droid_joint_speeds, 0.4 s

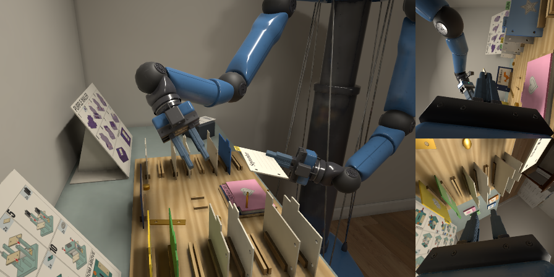R joints 13 40 68 47 -100 -41, 688 -188 225, 21 69 -69, -69 60 39, 28. L joints -22 -6 83 114 -59 -31, 413 -105 144, 26 -94 22, 16 -18 -97, 2. Torso joints 707. Base. Camera 1171 103 489, -82 -45 -36, -49 87 1

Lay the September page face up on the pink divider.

[-0.20, -0.48, 0.68, -0.38, 0.47, -0.03, 0.70, -0.55, -0.20, 0.32, -0.05, 0.98, 0.45, 1.00, 0.000, 0.000, 0.000, 0.000]
